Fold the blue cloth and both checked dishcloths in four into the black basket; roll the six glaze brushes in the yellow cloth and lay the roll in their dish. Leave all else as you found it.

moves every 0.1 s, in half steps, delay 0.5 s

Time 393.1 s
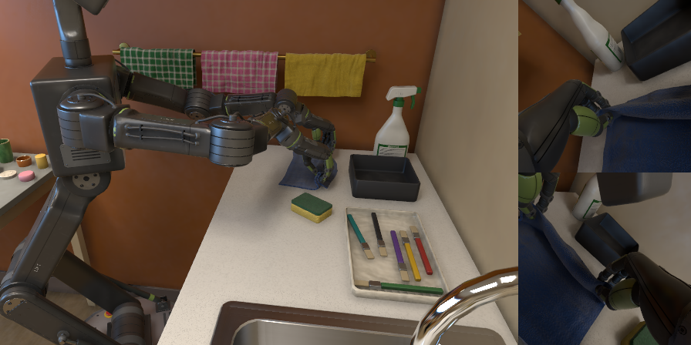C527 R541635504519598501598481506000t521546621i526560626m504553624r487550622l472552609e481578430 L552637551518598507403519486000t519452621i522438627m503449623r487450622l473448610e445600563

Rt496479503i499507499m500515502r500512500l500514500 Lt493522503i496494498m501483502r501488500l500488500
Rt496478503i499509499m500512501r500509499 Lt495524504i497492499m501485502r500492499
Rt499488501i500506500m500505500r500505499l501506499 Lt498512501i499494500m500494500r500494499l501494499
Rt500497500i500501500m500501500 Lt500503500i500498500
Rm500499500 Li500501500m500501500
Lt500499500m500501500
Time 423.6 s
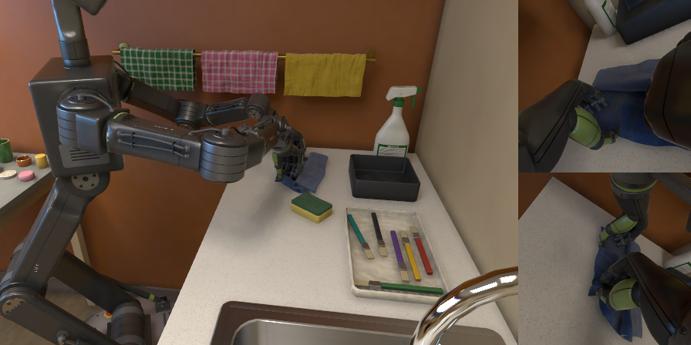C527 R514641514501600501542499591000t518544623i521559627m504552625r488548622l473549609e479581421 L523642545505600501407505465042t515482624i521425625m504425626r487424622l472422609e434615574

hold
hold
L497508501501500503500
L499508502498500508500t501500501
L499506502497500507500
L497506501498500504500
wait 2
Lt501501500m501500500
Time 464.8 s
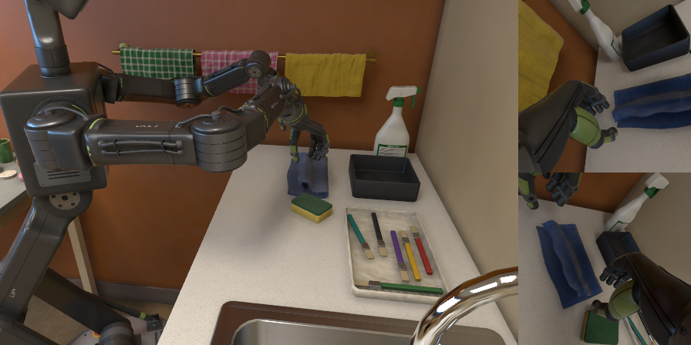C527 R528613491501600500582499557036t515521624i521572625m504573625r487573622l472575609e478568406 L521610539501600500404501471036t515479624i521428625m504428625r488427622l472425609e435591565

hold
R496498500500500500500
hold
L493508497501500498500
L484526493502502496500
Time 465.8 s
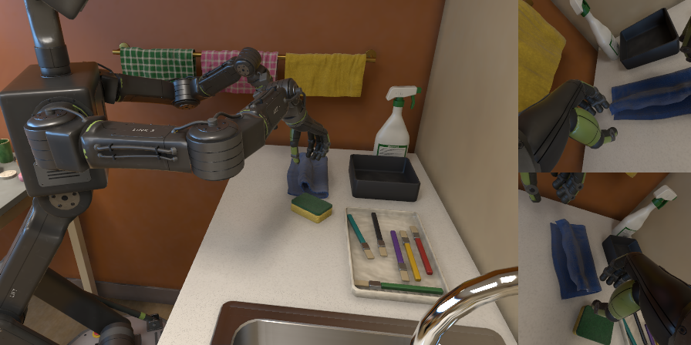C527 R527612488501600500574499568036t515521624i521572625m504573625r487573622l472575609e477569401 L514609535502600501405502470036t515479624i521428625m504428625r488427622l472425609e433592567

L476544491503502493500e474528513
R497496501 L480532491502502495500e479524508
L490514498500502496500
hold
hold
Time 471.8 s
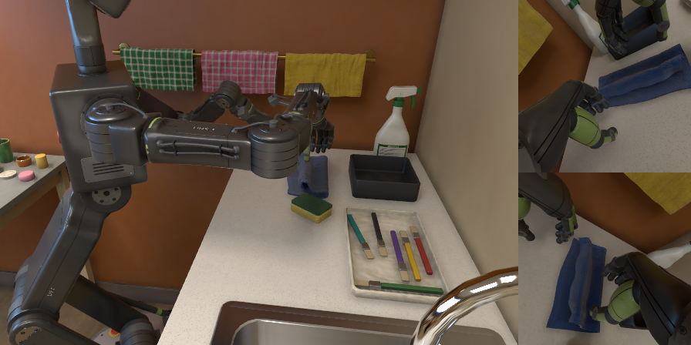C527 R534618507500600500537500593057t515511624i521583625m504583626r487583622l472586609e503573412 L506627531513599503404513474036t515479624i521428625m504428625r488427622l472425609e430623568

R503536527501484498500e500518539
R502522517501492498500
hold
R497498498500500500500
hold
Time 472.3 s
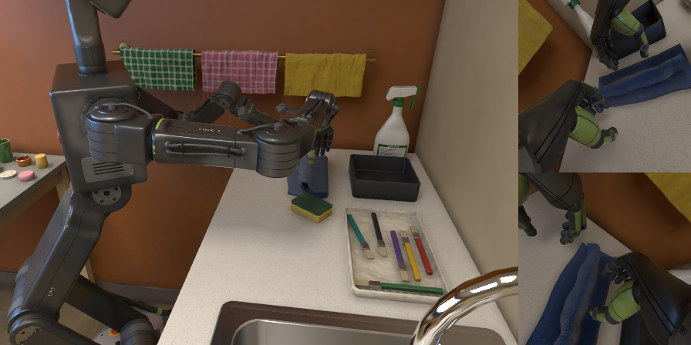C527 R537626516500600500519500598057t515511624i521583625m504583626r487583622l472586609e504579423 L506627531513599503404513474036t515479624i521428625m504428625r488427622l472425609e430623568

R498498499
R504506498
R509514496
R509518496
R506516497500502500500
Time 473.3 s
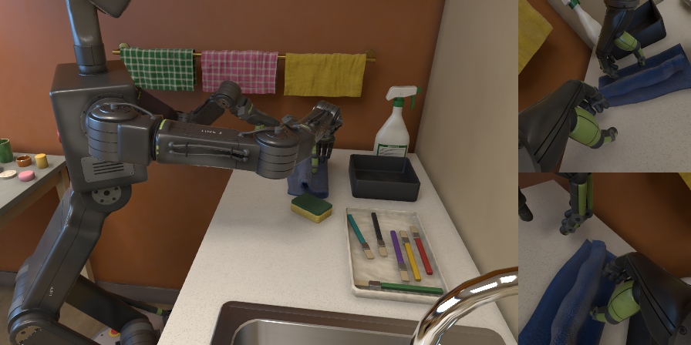C527 R539634520500600500511500599057t515511624i521583625m504583626r487583622l472586609e504583429 L506627531513599503404513474036t515479624i521428625m504428625r488427622l472425609e430623568

R486518501
R488514500
R492510498499500502500
hold
Rt502499500
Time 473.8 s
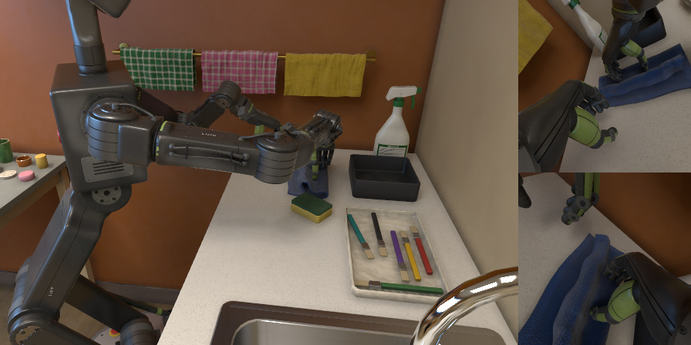C527 R540639519500600500512500599057t515511624i521583625m504583625r487583622l472586609e503586429 L506627531513599503404513474036t515479624i521428625m504428625r488427622l472425609e430623568

R497508498
Rt503499500
hold
hold
R495506497m501502500
Rt502500501m501502501
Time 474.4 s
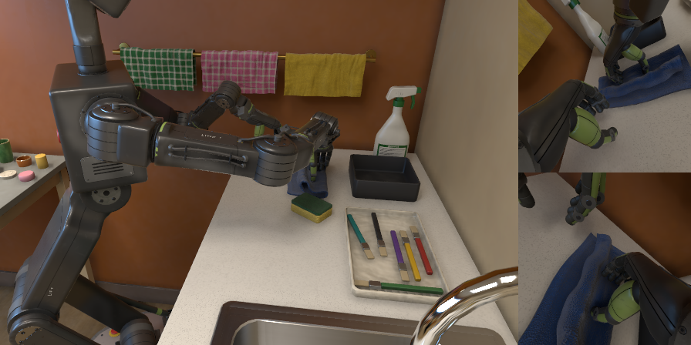C527 R539640520500600501512499599057t514511624i521583625m504582625r487583622l472586609e503587428 L506627531513599503404513474036t515479624i521428625m504428625r488427622l472425609e430623568

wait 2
Rt501506500i500497500m500499500r500495500l500494500
Rt501517497i500491499m500496499
Rt502528494i500485498m500492498
Rt502526494i500485498m500491499r500495500l500496500
Rt501513497m500492500r500493500l500493500
Rt499500501i500495500r500491500l500492500
R498506496t499494503i500498501m500497501r500492500l500493500
Rt499493503i500499501r500494500l500495500
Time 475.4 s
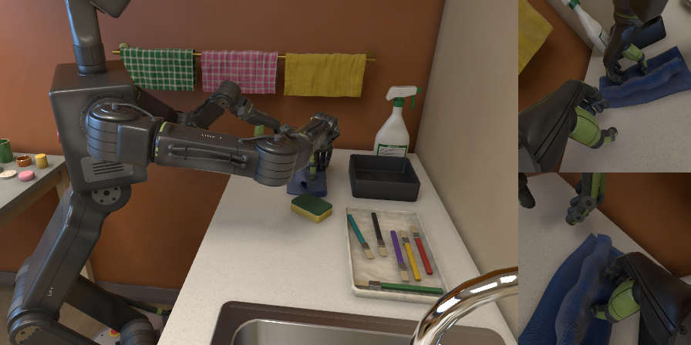C527 R538640520500600501512499599043t516521624i521578625m504580625r488579622l472580609e503587428 L505627531513599503404513474036t515479624i521428625m504428625r488427622l472425609e430623568

Rt499494502m500499501r500496500l500496500
R498508496t499495502m500499501r500497500l500497500
Rt499495501i500501500r500499500l500499500
Rt500492502i500504501m500503501r500504500l500504500
Rt500488501i500508501m500507501r500509500l500510500
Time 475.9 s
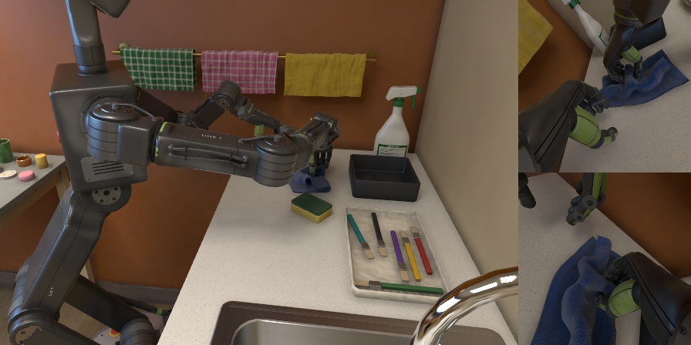C527 R538640520500600501512499599019t516535622i521567624m504570624r488569622l472571609e503587428 L505627531513599503404513474036t515479624i521428625m504428625r488427622l472425609e430623568

Rt500488501i500509501m500507501r500510500l500510500
R498508496t500489501i500508501m500507501r500508500
Rt500491501i500507501m499506501r500505499
Rt500492500i500505500r500503499
R498506496t500494500r500501500
Rt500505500i500497500m500499500r500492501l500494500
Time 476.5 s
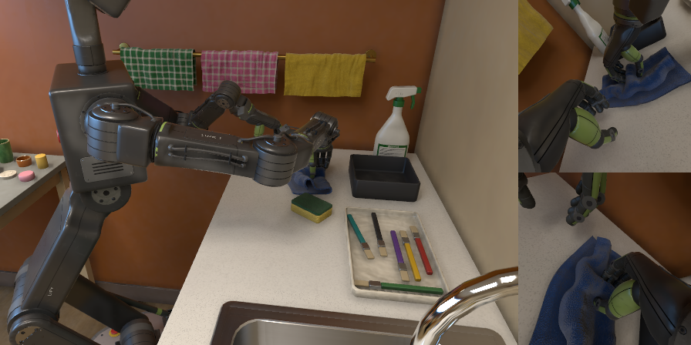C527 R538640520500600501512499599031t515525624i521571625m504572625r488572622l472574609e503587429 L505627531513599503404513474036t515479624i521428625m504428625r488427622l472425609e430623568

Rt501517498i500491499m500496499 L498498499
Rt502530493i500484497m501493498
Rt503534489i500482496m501491498
Rt502522492m500493499r500497500l500497500
Rt500506499i500493499m500496500r500495500l500495500
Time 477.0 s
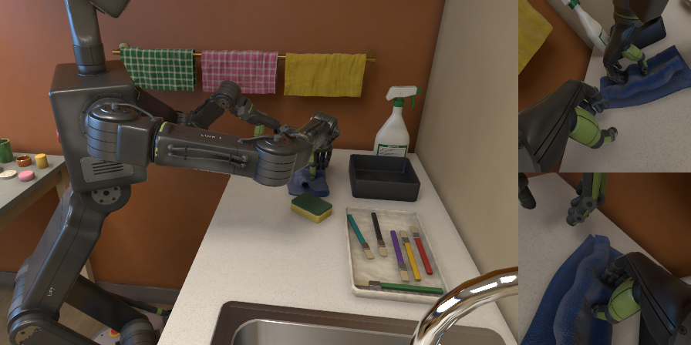C527 R538640520500600501512499599046t515515624i521577625m504577625r488578621l472578609e503587428 L506627531513599503404513474036t515479624i521428625m504428625r488427622l472425609e430623568

R498506496t499498502i500495500m500498501r500495500l500495500
Rt499495503i500496500r500495500l501496500
Rt499494503i500497500m500499501r500496500l501496500
Rt499495502i500498500r500496500
Rt499496501i500499500r500498499l500499500
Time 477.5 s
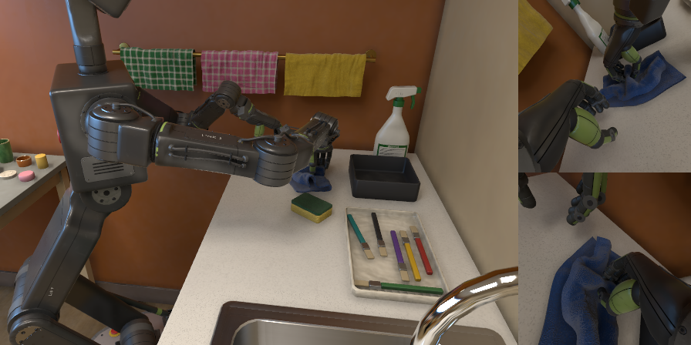C527 R538641520500600501512499599008t517543619i521565624m504568623r488569622l472571609e503587428 L506627531513599503404513474036t515479624i521428625m504428625r488427622l472425609e430623568

R498508496t499493501i500502500m500501501r500502500l500503500
Rt499489502i500505501m500503501r500507500l500507500
Rt500489502i500506501m500504501r500507500l500507500
Rt500490502i500506501r500506500
Rt500492501i500506501m500504501r500504500
R498506496t500493501r500502500
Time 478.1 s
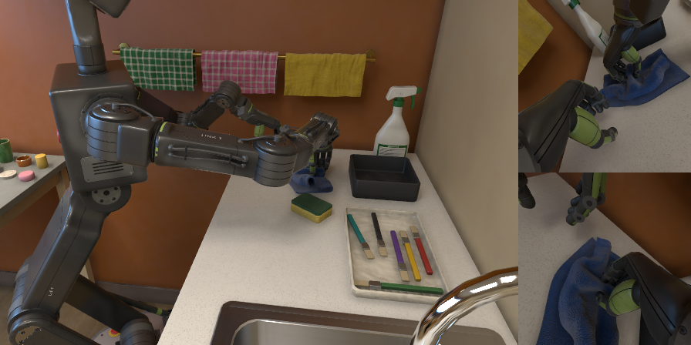C527 R538640520500600501512499599014t516536622i521564625m504566624r488562622l473564609e503587428 L505627531513599503404513474036t515479624i521428625m504428625r488427622l472425609e430623568

Rt500493501r500500499
Rt501504500i500498500m500500501r500493500l500494500
Rt501515497i500493499m500497500
Rt502525493i500487497m500494499
Rt502524492i500487496m500493498r500497500l500498500
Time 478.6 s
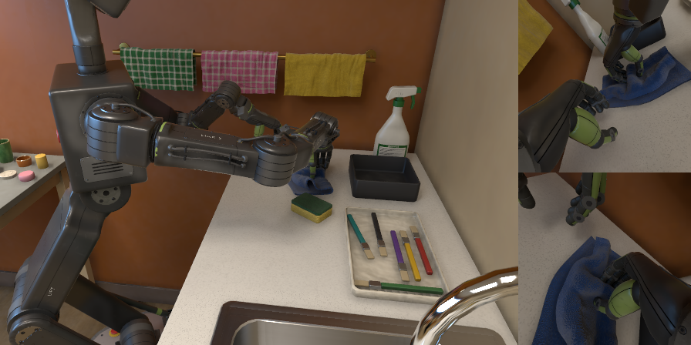C527 R538640520500600501512499599027t515526624i521568625m504569625r488571622l473572609e503587429 L505627531513599503404513474036t515479624i521428625m504428625r488427622l472425609e430623568

Rt502519492i500488496m500494498r500497500l500498500
Rt501512496i500491498m500496499l500497500
R498506496t502519491i499486495m500494498r500498500
Ri499486495m500494498r500498500l500498500
Rt503524488i499483494m500492498r500498500l500498500
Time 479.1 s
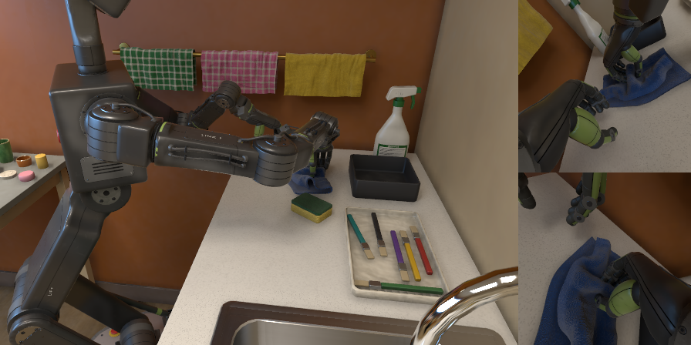C527 R538640520500600501512499599013t516536622i521564625m504567624r488565622l473566609e503587428 L506627531513599503404513474036t515479624i521428625m504428625r488427622l472425609e430623568

Rt503524488i499482494m500492498r500498500
Rt503525487m501491497
R499508497t503526486i500480493m501491497r500498500l500498500
R499508497m501491497r500498500
Rr500498500
Rt502527486i498480492m500490497l500499500
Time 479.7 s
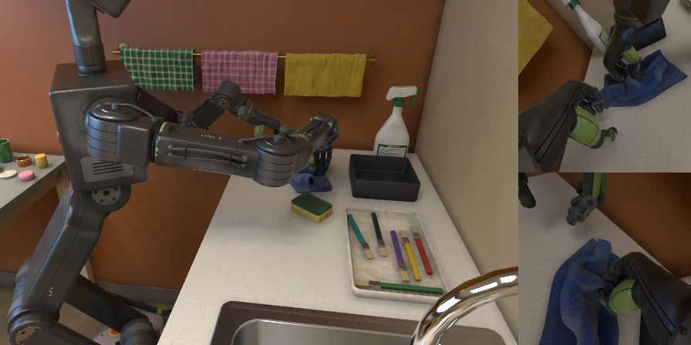C527 R538640520500600501512499599005t517542621i520562624m504563624r488560622l472562609e503587428 L505627531513599503404513474036t515479624i521428625m504428625r488427622l472425609e430623568

Rr500498500
R498506496l500499500
R498506496t503528485i499479492m500490496l500499500
hold
Rl500499500
Rr500498500
Ri498478491
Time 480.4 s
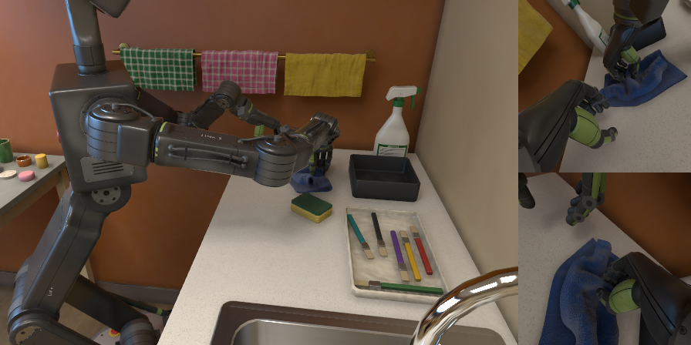C527 R538640520500600501512499599004t517542621i521562625m504562624r488558622l472560609e503587429 L506627531513599503404513474036t515479624i521428625m504428625r488427622l472425609e430623568

Rm501489496
R498490499r500499499
R499476497497502501500
R499464497498504499500
R498454496498504499500t503529484l500499500
R496450495498506499500
R497452494500508500500
R498452492500510500500r500499500
R500452493500512500500
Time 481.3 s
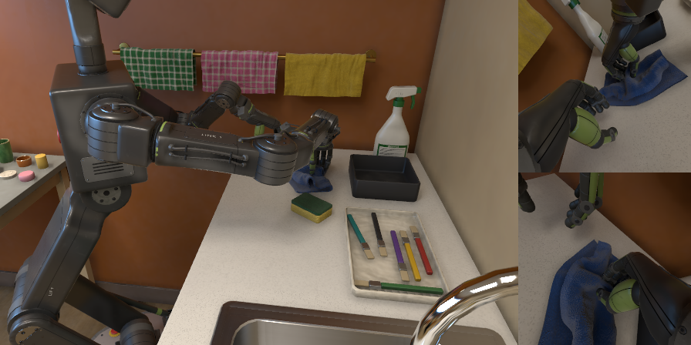C527 R538638520499600500513500599004t517542622i521562625m505561625r488556622l472558609e503586428 L506627531513599503404513474036t515479624i521428625m504428625r488427622l472425609e430623568

R501450491499514502500e501468491
R503452488497516501500
R504452486498516499500
R504456486500516500500
R505460487500518500500
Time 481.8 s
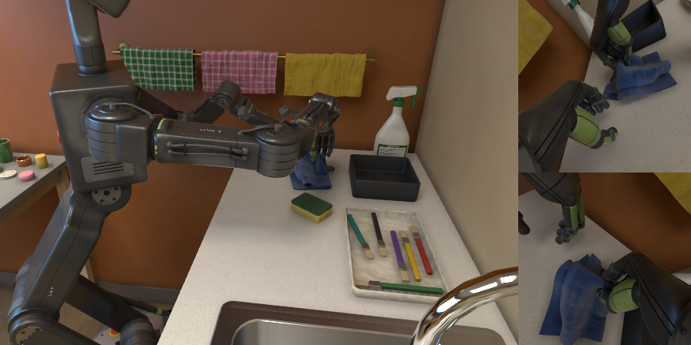C527 R538626518500600500519500598004t517542622i521562625m505561625r488556621l472557609e504580426 L506627531513599503404513474036t515479624i521428625m504428625r488427622l472425609e430623568

R506466490500520500500
R505468491500522500500
R506472490498524499500
R507474488498524499500
R509476489500524500500
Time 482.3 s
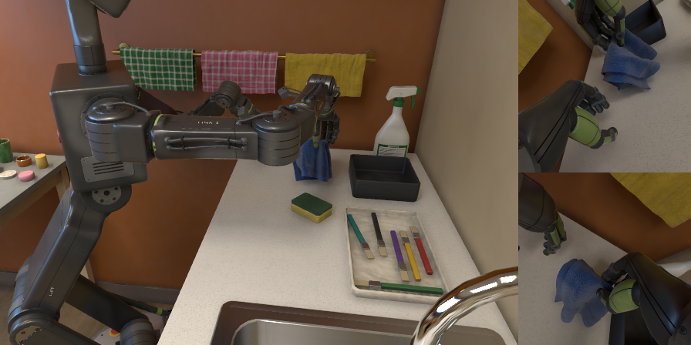C527 R540614515500600499533501594004t516542622i521562625m505561625r488555622l472557609e504572423 L506627531513599503404513474036t515479624i521428625m504428625r488427622l472425609e430623568

R511478490501526498500e498480499
R511482490500526500500e497478501
R507486492498518499500
R501492498498508499500
hold
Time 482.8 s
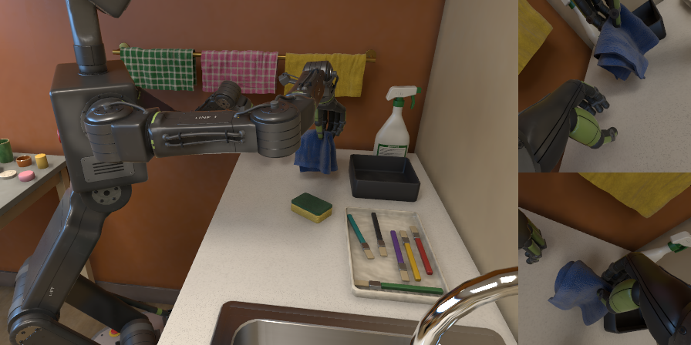C527 R542606512499600499553501585004t516542622i521562625m505561625r488555622l472557609e504567421 L506627531513599503404513474036t515479624i521428625m504428625r488427622l472425609e430623568

hold
hold
R497498498
hold
hold
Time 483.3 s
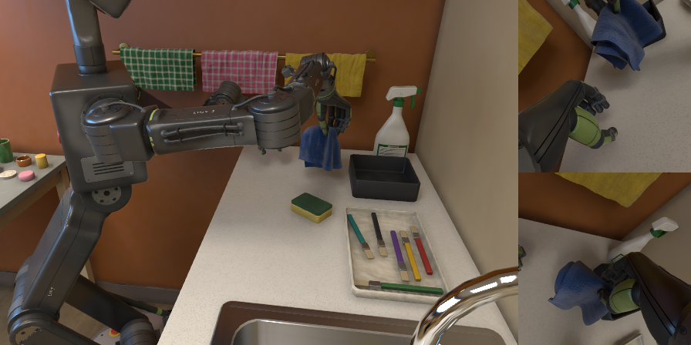C527 R545602510500600499567501574004t515542621i521562625m505562625r488555622l472557609e503562420 L506627531513599503404513474036t515479624i521428625m504428625r488427622l472425609e430623568

R497498501
hold
hold
hold
hold
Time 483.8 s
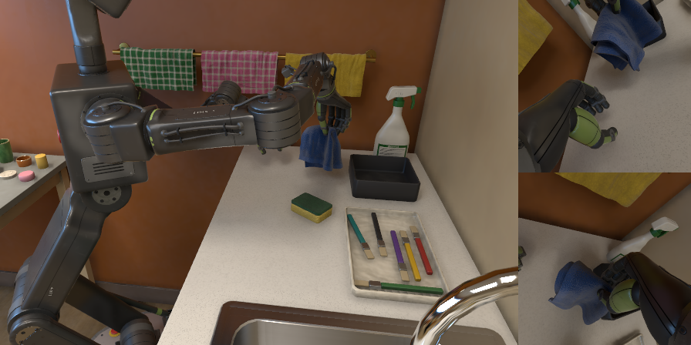C527 R545602510500600499567501574004t515542621i521562625m505562625r488555622l472557609e503562420 L506627531513599503404513474036t515479624i521428625m504428625r488427622l472425609e430623568

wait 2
R498500499501512498500
R498502496501524498500
R498502496501530498500i499478491
R499502497502530497500m500488495
R501502498501528498500
R501504498501528498500
R502504497501528498500t506529484
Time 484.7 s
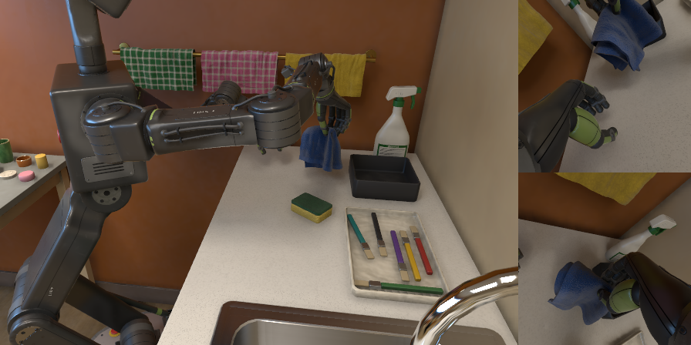C527 R545603510500600499572500570004t515542621i521562625m505562625r488555622l472557609e503562420 L506627531513599503404513474036t515479624i521428625m504428625r488427622l472425609e430623568

R504504498501528498500
R504504498499530497500i499478491
R504506498499530497500
R505506499502528497500
R506506497502528497500e499496521
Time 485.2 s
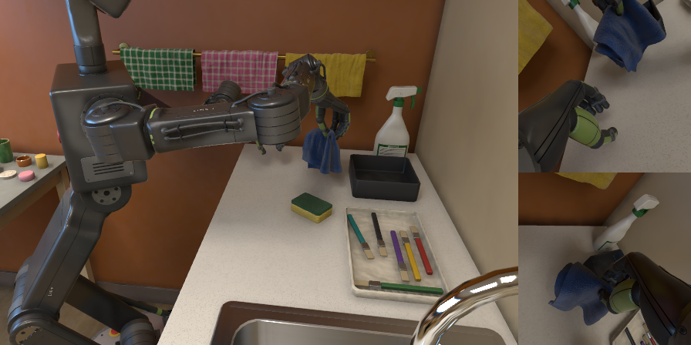C527 R546604509502600501588498548004t514542621i521561625m504562626r488555622l472557609e503561422 L506627531513599503404513474036t515479624i521428625m504428625r488427622l472425609e430623568

R508506498501526498500
R508506498501524498500
R514508496500518496500
R521508496499512495500
R531508495499510495500
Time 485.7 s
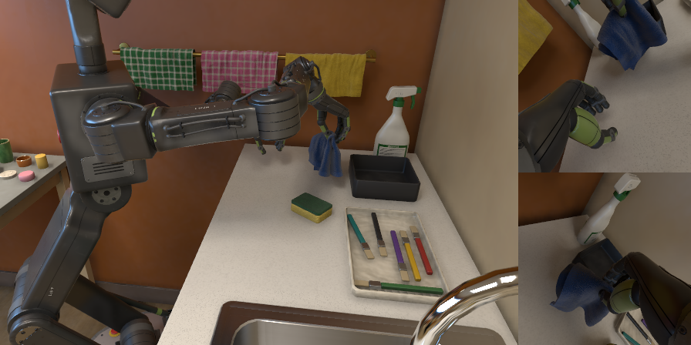C527 R548606508505600501598495522004t512542621i518561625m504562626r488556622l472557609e503561426 L506627531513599503404513474036t515479624i521428625m504428625r488427622l472425609e430623568

R535510495500508496500
R540510496500508496500
R544510493500508493500
R542510492500508493500
R538512495501508494500i502478491
